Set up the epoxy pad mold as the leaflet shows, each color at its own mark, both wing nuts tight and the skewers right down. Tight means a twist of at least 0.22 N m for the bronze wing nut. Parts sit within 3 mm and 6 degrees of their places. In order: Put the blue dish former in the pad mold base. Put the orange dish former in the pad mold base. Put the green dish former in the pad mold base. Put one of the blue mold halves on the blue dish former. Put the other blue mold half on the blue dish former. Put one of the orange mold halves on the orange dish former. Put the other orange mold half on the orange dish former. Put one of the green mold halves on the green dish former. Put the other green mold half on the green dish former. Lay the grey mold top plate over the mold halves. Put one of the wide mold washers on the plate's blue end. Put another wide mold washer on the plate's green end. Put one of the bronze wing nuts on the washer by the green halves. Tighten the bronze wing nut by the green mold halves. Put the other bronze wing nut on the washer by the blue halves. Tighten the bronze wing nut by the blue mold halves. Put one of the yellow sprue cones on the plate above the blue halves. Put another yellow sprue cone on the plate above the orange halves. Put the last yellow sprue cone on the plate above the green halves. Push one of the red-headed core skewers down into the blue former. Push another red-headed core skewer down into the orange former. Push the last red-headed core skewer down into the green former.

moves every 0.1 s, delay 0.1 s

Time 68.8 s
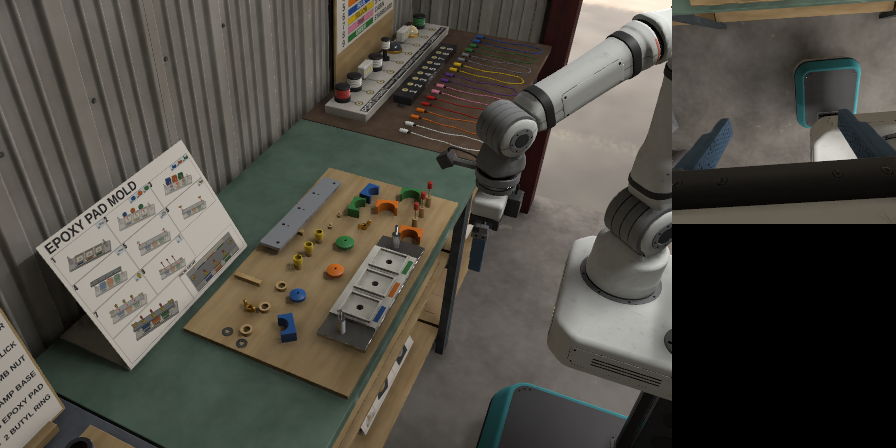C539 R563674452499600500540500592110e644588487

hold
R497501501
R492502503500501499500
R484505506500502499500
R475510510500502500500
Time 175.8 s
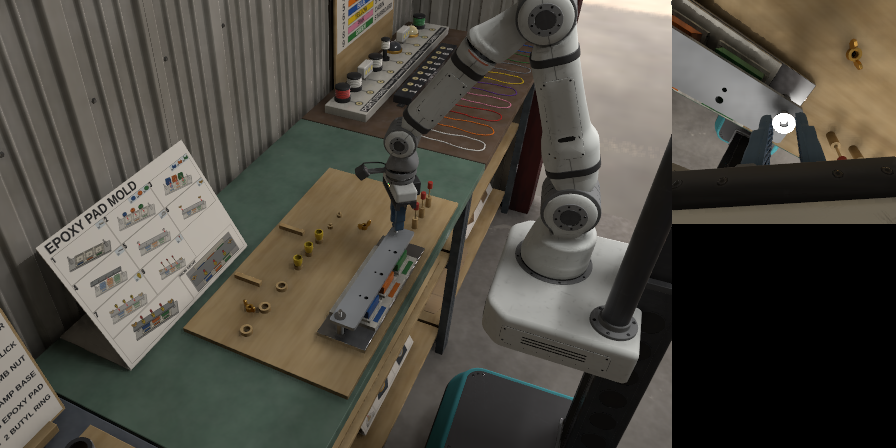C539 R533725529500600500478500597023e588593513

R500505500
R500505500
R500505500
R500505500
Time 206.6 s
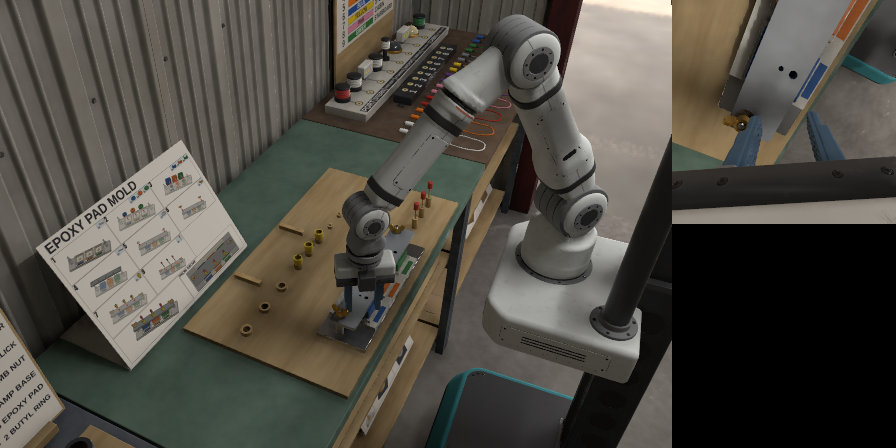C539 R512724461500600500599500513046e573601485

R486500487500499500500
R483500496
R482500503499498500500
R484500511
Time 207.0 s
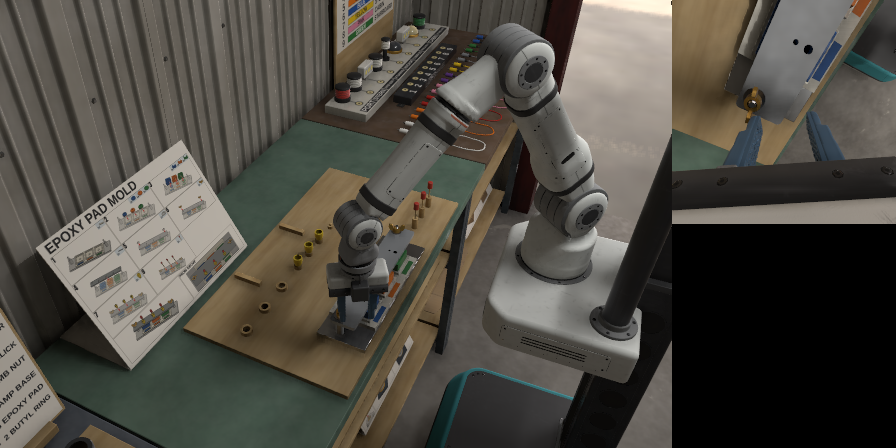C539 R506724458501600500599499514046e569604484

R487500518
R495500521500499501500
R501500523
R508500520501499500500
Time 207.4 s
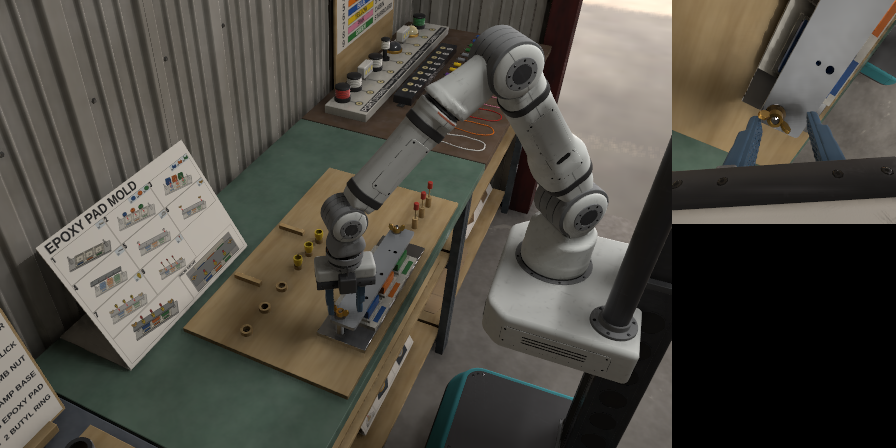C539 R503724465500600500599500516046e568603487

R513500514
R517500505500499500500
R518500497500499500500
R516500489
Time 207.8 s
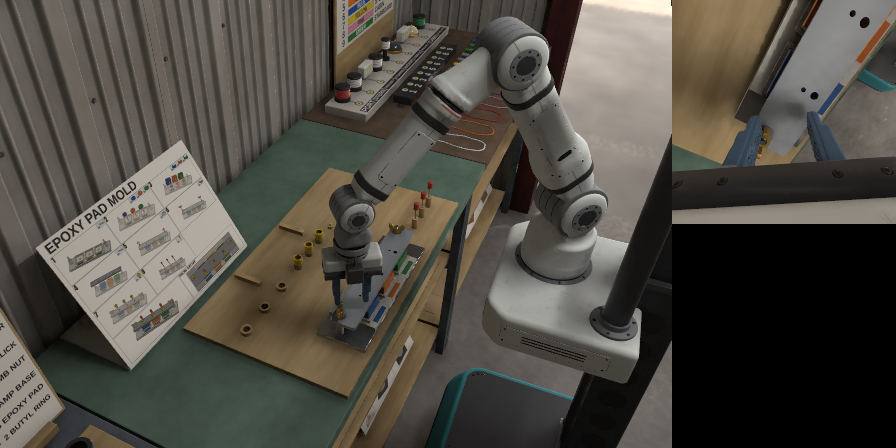C539 R508724469500600500599500517046e572601489

R512500483
R506500479500499500500
R500500478
R493500481500499500500
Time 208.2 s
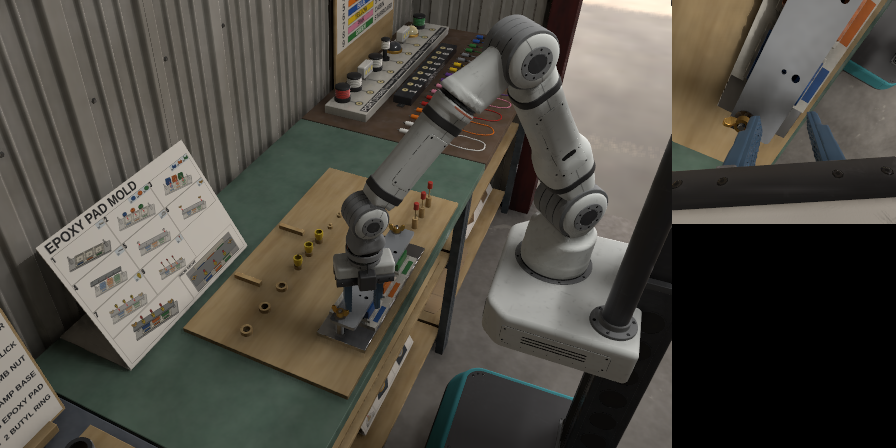C539 R512724462500600500598500518046e573601486

R487500486500499500500
R483500495
R482500502499498500500
R484500510
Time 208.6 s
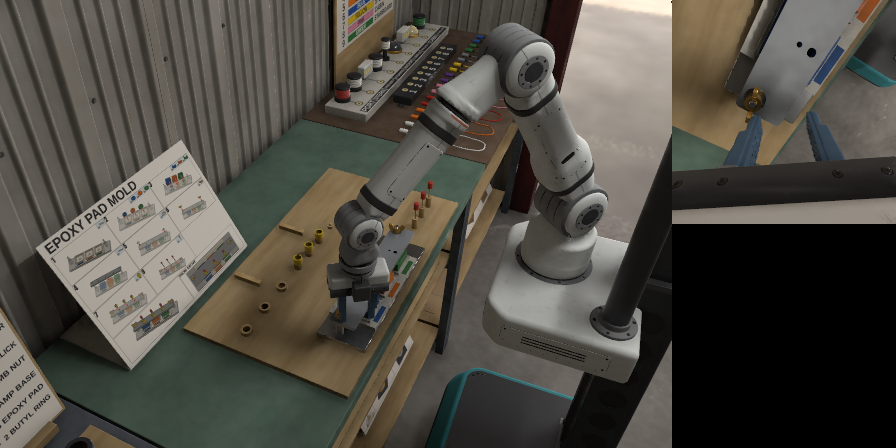C539 R506725458500600500598500519046e569604484

R487500517
R493500521500499500500
R500500523
R507500520
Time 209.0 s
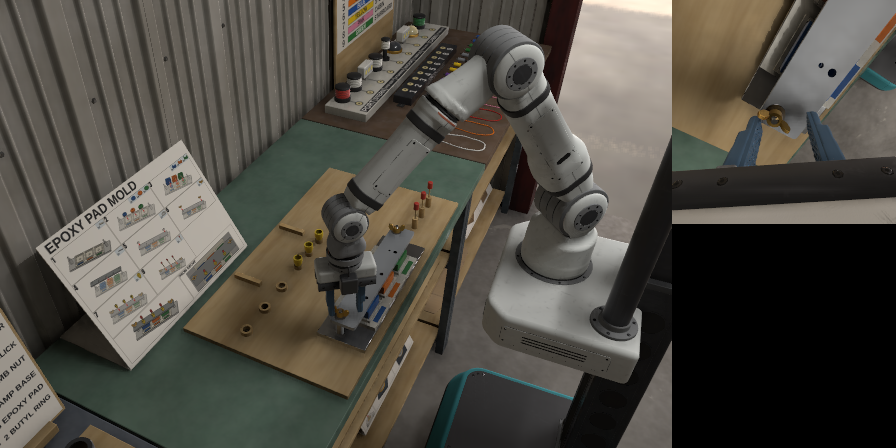C539 R503725464501600500598499521046e568604487

R513500515
R516500506501499500500
R518500499
R516500490500499500500
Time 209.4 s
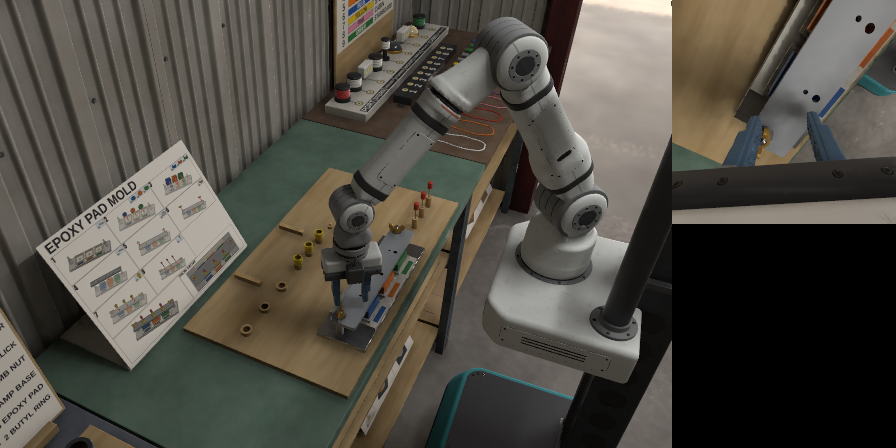C539 R508725469500600500598500522046e572601489

R513500483500499500500
R507500479500499500500
R502500478
R494500481500499500500
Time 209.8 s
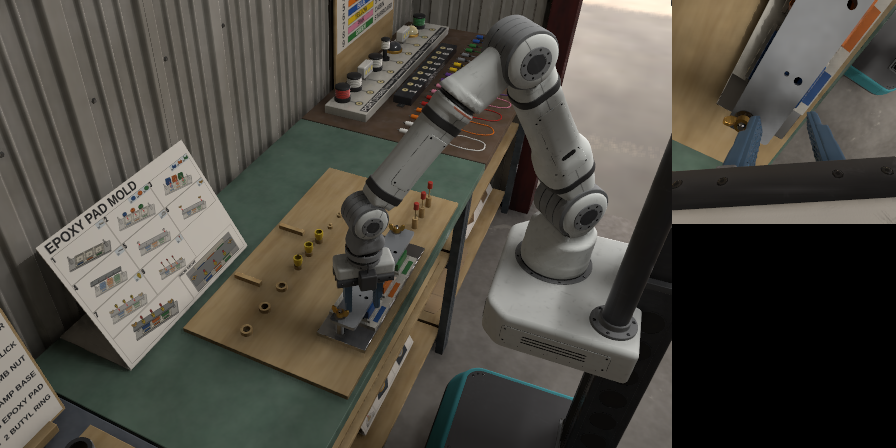C539 R512725462500600500597500523046e573601486

R488500486
R483500495499499500500
R482500501499498500500
R483500510
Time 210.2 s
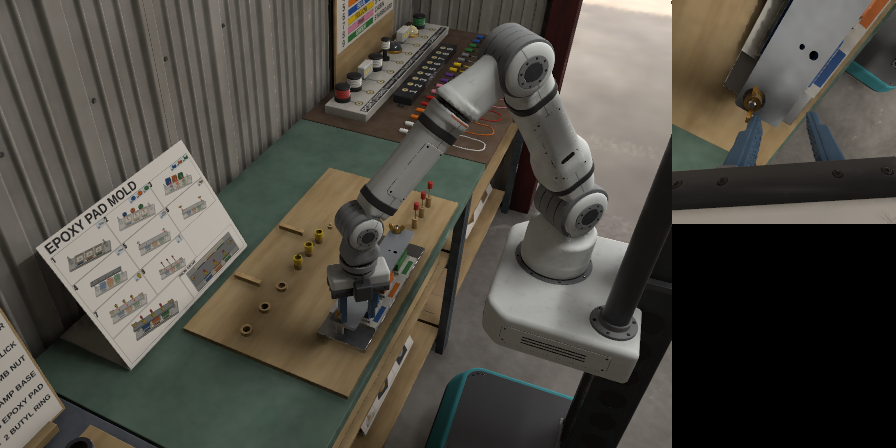C539 R507725458500600500597500524046e569604484

R486500516
R492500521500499500500
R498500523
R506500520
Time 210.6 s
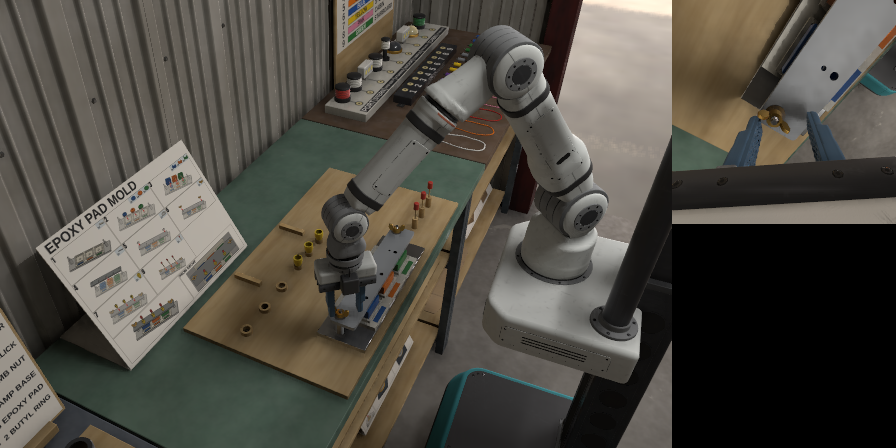C539 R502725464501600500597499526046e568604487

R512500515500499501500
R516500507
R518500500501499500500
R517500491
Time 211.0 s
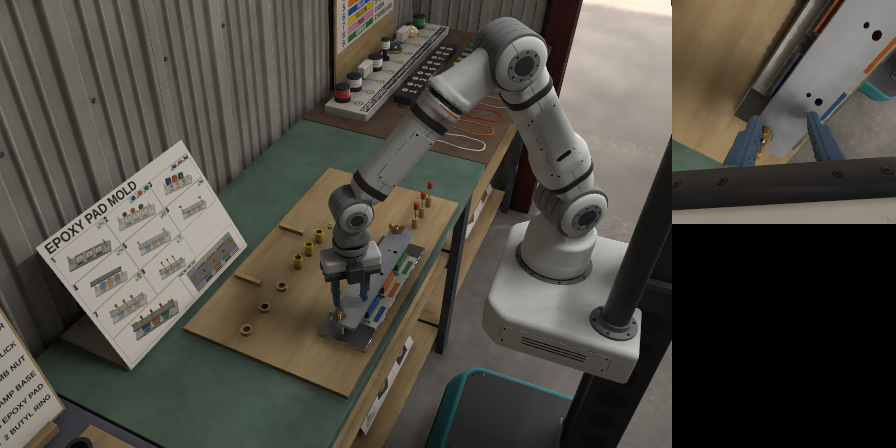C539 R507725469499600499596501527046e571601489

R514499484500499499500
R508499479
R503500478500499499500
R495500480
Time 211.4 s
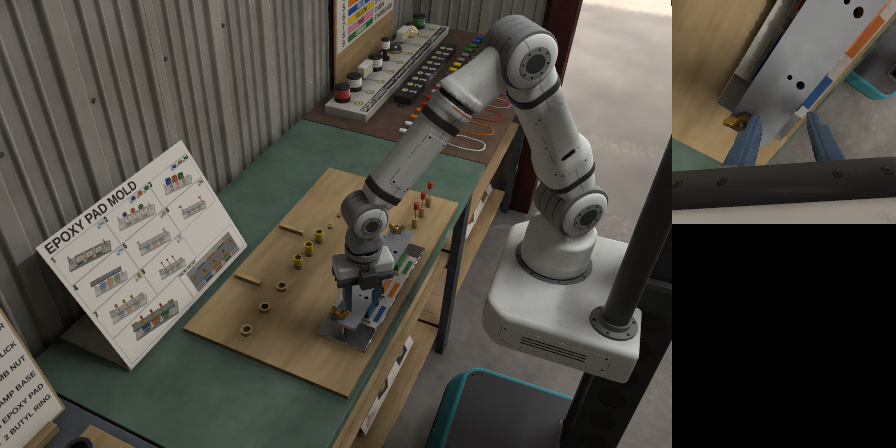C539 R512725463500600500596500527046e573601486

R489500485500499500500
R484500493
R482500500
R482500508
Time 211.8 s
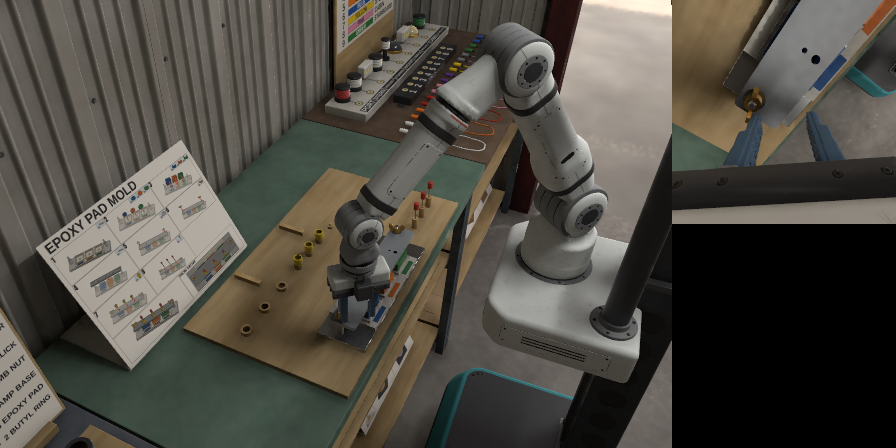C539 R507725458500600501596499528046e569604484

R485500514499499500492
R490500511
R493501505500500501484
R495501500
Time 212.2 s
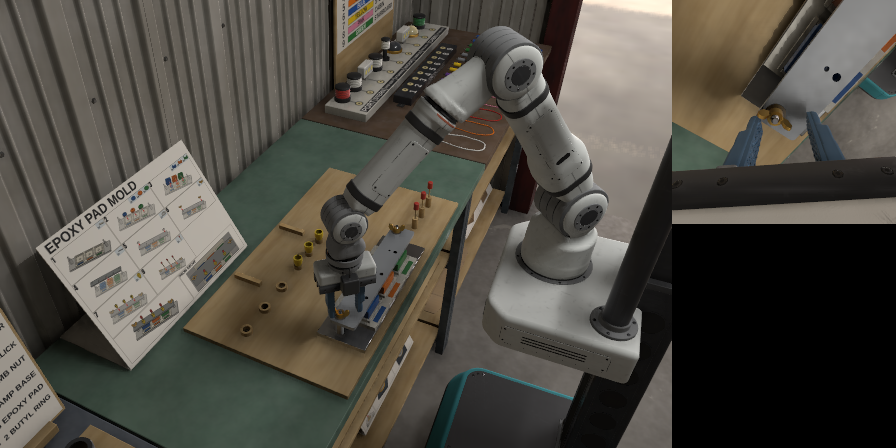C539 R502725462501600500596500529037e567605485

R497502499500500500491
hold
R499501500
hold
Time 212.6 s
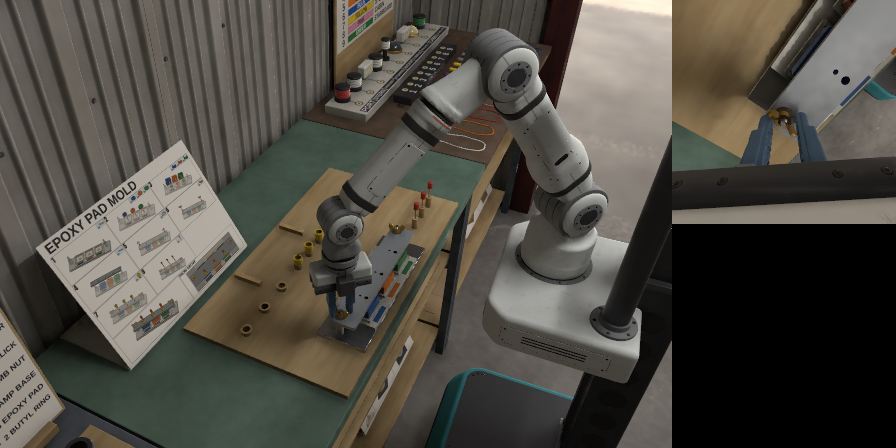C539 R500726462500600500596500529024e566605485

hold
hold
R500500500501520500500
R500500500501539500500
R500500500500543500500
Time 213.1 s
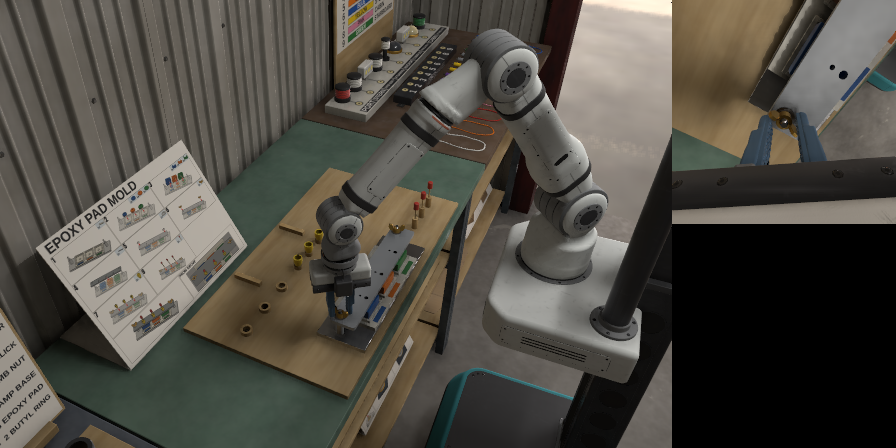C539 R500726462500600500600500495025e566606485

R500500500500537500500
R500500500500528500500
R500500500500520500500
R500500500500515500500
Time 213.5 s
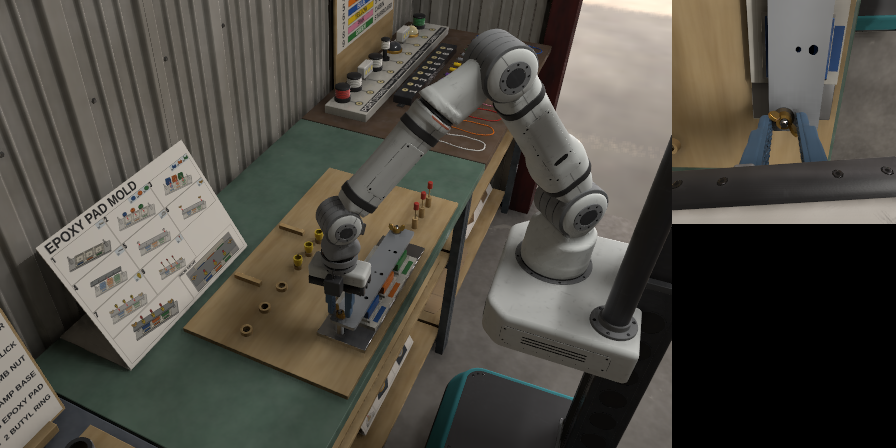C539 R500726462500600500592500460025e566606485

R500500500500512500500
R500500500500508500500
hold
hold
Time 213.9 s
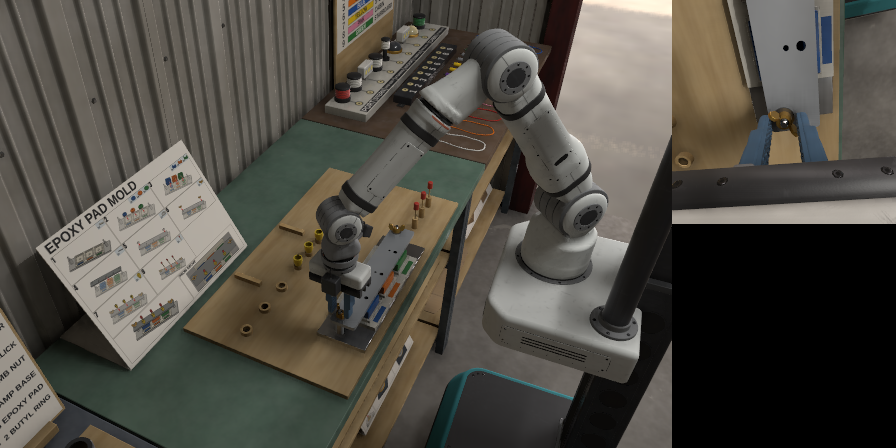C539 R500726462500600500588500452025e566606485

R500500500500501500513
hold
hold
hold
hold
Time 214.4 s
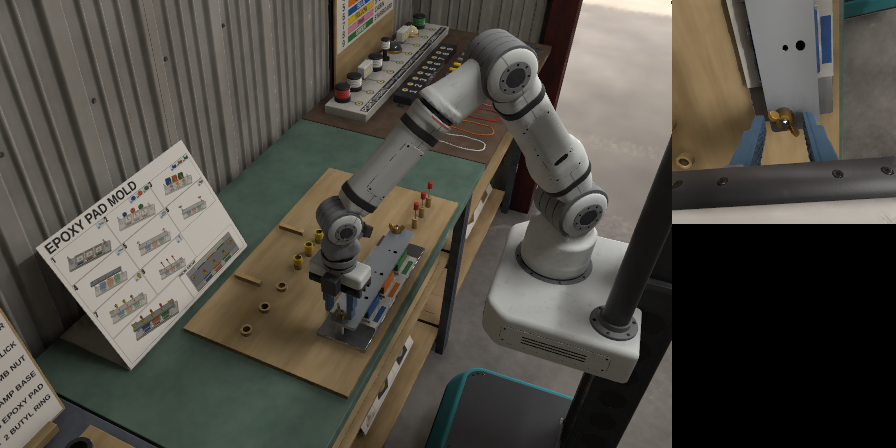C539 R500726462500600500587500452038e566606485

hold
R500493500
R499487503
R493485516
R485489531500499500497
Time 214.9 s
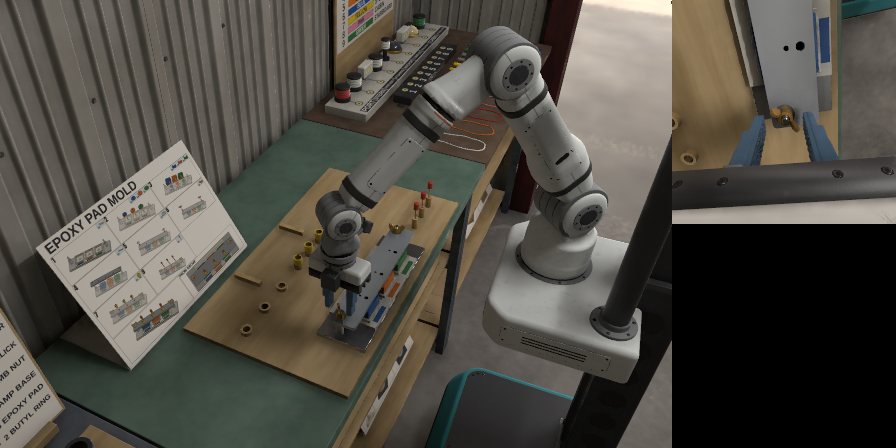C539 R499721466500600500588500452038e567604487

R479494542500498500500
R477497545
R478499546500498500500
R478499547
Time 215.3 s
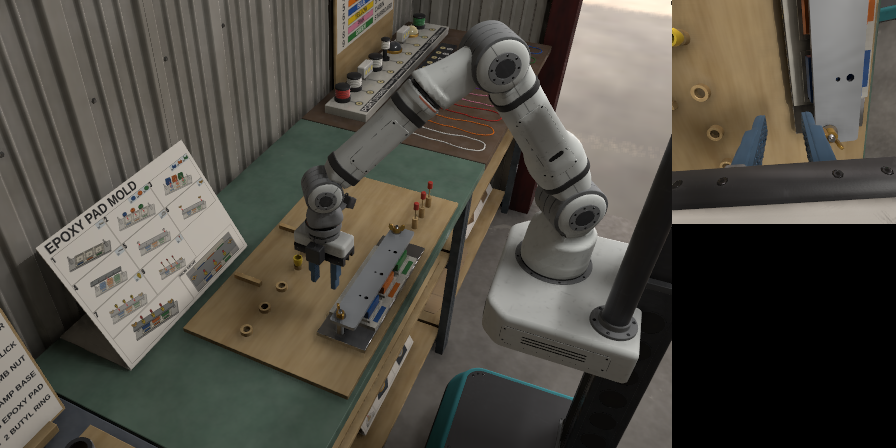C539 R490720482500600499589499454035e563606495

R477500547501498500500
R478501546501498500500
R478505545
R479511544500498501500
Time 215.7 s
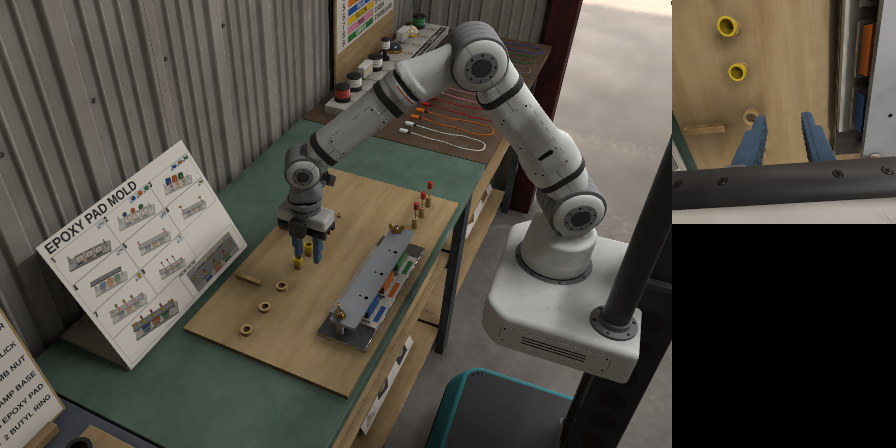C539 R480721503501600500590499456035e557610503

R483519536
R488524525
R494522513
R497515505
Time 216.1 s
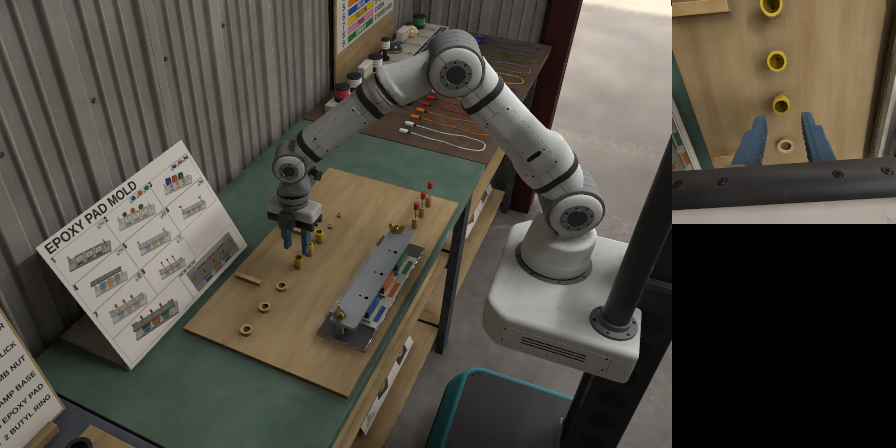C539 R475730513500600500590500457035e550616508

R500507501
hold
hold
hold
hold
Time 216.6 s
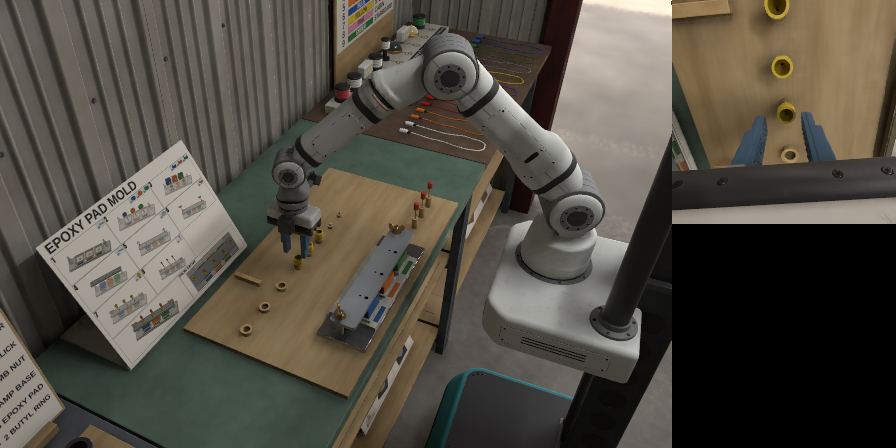C539 R475731513500600500590500457035e549617508

R501504499
R503509499
R503513500
R501514500
R500512500
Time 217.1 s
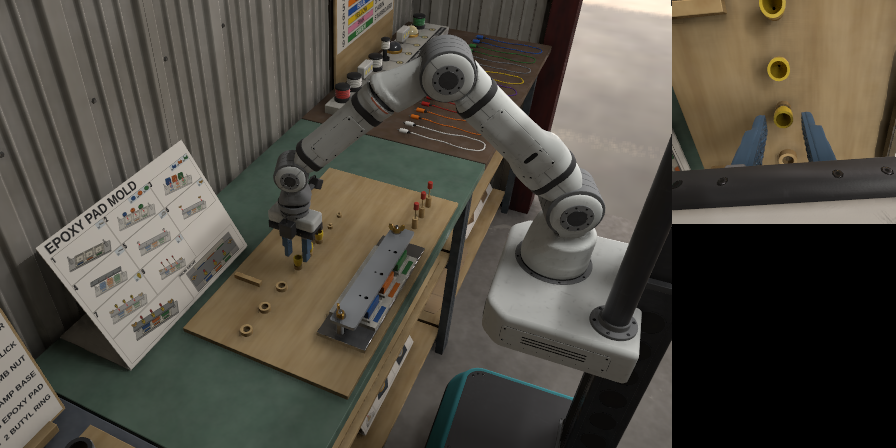C539 R476735513500600500590500457035e547618508

R501508500
hold
R500500500
R500500500500500500481
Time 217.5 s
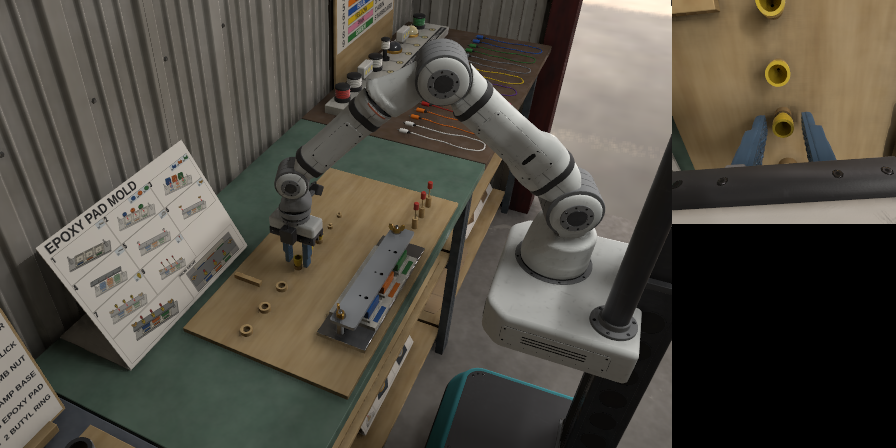C539 R476738513500600500590500457035e546619509

R500500500
hold
hold
hold
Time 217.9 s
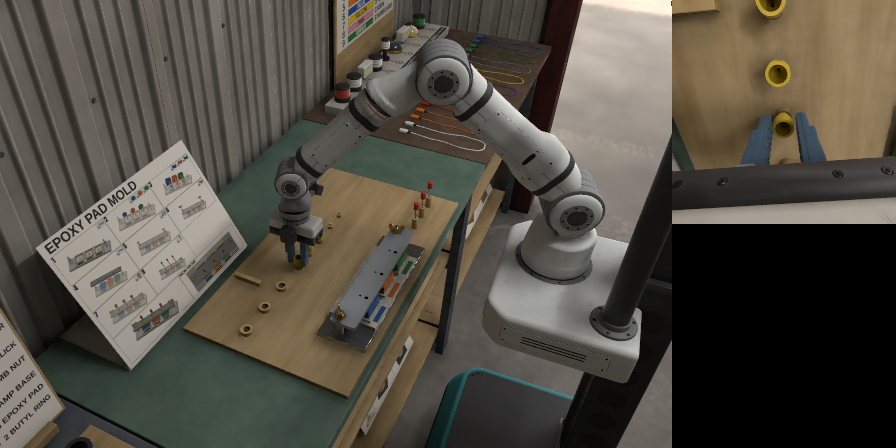C539 R476738513500600500590500457021e546619509

hold
R500500500500500500495
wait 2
R500493500
R501486499500499500500
R505474495500496500500
R511467489500493500500
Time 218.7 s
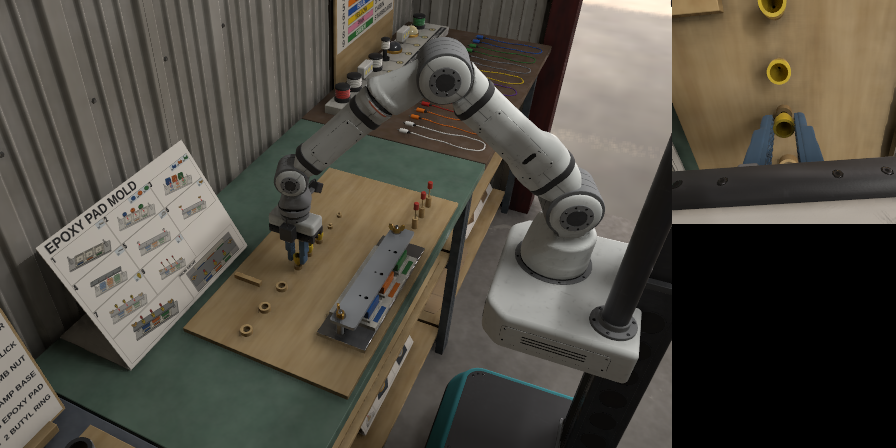C539 R477733512500600500591500459020e549616508

R519468480500488500500
R528477472500482500500
R532488467500479499500
R534494465500478499500
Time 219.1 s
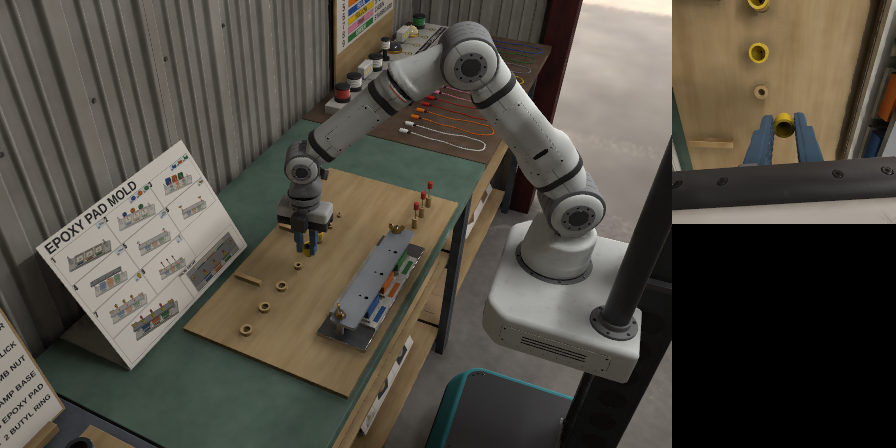C539 R485723503499600500597501478020e560607503

R535498465500478499500
R535499465500477500500
R535500465499477500500
R534500465499478500500
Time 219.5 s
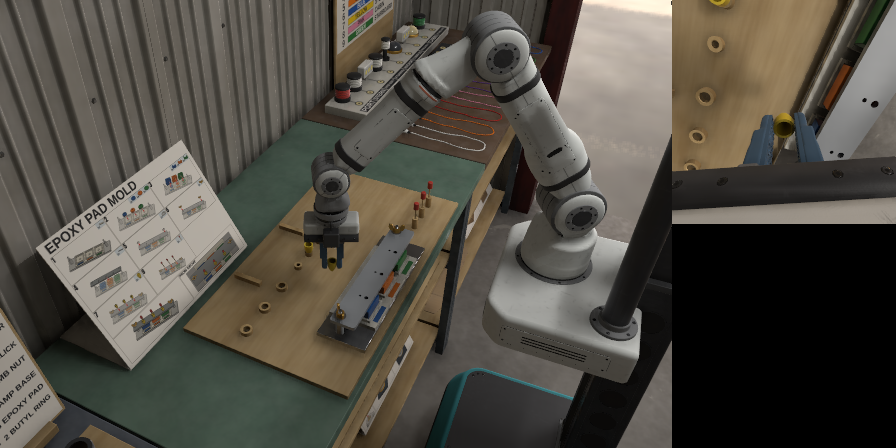C539 R501722487500600501599500514020e569601497

R531500468500480499500
R527501473500483499500
R519502481499487500500
R511502488499492500500
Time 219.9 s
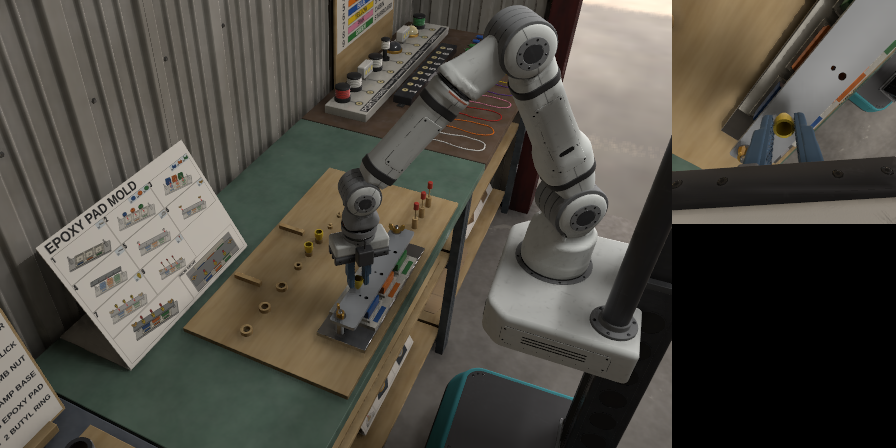C539 R512723476500600500592500538020e576598493

R505501494
R502500498
hold
hold
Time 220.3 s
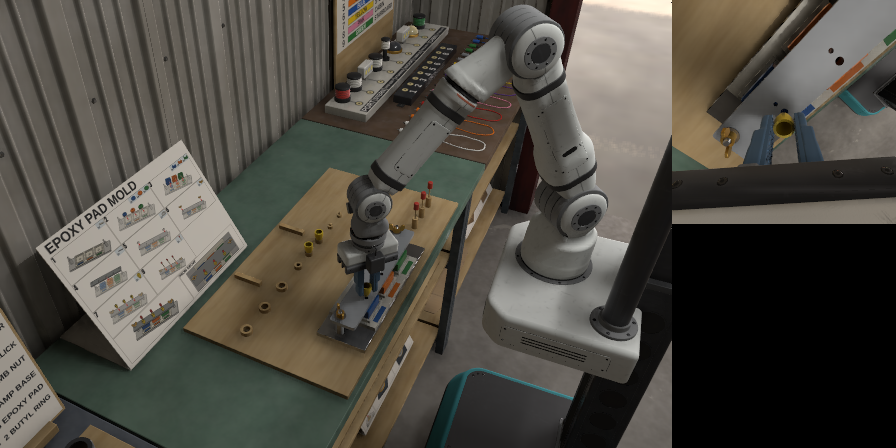C539 R514723474500600500591500541020e577598492

hold
R500502501
R500505501
R500506501
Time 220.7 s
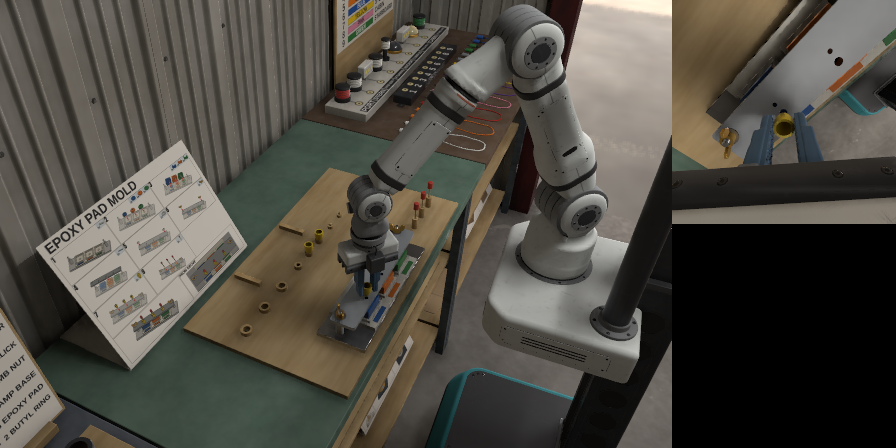C539 R514724475500600500591500541020e576598492

R499505500
R500503500
R500503500
R501504500
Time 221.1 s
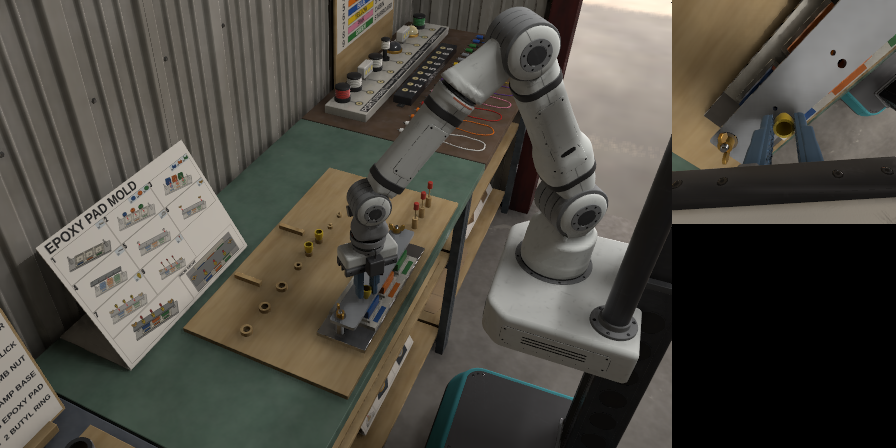C539 R514726475500600500591500541020e575599492

R500504500
R500503500
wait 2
R500501500500500500514
R500501500500500500509
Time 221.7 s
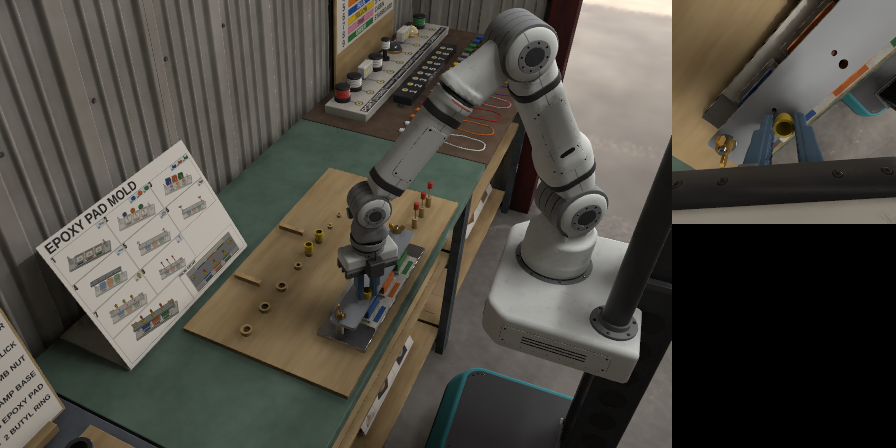C539 R514727475500600500591500541020e574599492

hold
hold
hold
hold
R500493500
